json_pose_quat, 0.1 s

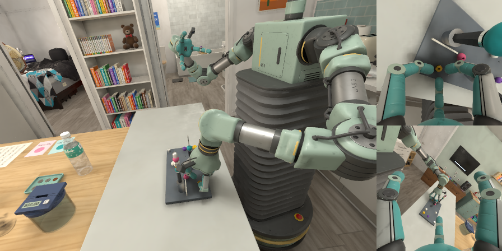R 397 -148 377, -10 99 -7, 98 11 13, 142, tips 0 -82 147, 71 41 147, -71 41 147. L 520 262 30, 19 -16 -97, 74 -62 25, 25, tips 0 20 133, 18 -10 132, -18 -11 133. Base. Camera 611 660 492, -16 -85 -51, -96 25 -11
{"right": {"position": [0.397, -0.148, 0.377], "rotation": [0.475, -0.452, -0.575, -0.490], "gripper": 0.142, "thumb": [0.000, -0.082, 0.147], "index": [0.071, 0.041, 0.147], "middle": [-0.071, 0.041, 0.147]}, "left": {"position": [0.520, 0.262, 0.030], "rotation": [0.112, 0.899, 0.421, 0.054], "gripper": 0.025, "thumb": [0.000, 0.020, 0.133], "index": [0.018, -0.010, 0.132], "middle": [-0.018, -0.011, 0.133]}, "base": [0.000, 0.000, 0.000]}

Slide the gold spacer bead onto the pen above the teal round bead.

{"right": {"rotation": [0.474, -0.452, -0.575, -0.490]}, "left": {"position": [0.521, 0.260, 0.018], "thumb": [0.000, 0.021, 0.133], "middle": [-0.018, -0.010, 0.132]}}
